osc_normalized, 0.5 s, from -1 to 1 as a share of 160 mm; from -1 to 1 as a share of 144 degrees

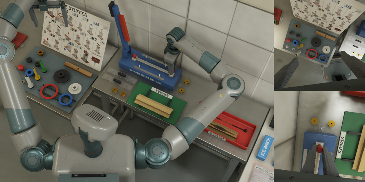R 601 -341 922, 0 0 -100, -87 50 0, 17. L 681 230 1192, 0 0 -100, 0 -100 0, 128. Base. Camera -488 -181 2447, 53 1 -85, 0 -100 -2

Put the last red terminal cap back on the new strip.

[-0.003, 0.005, -0.042, 0.000, 0.000, 0.000, 0.88, -0.002, 0.001, 0.001, 0.000, 0.000, 0.000, -1.00, 0.000, 0.000, 0.000]
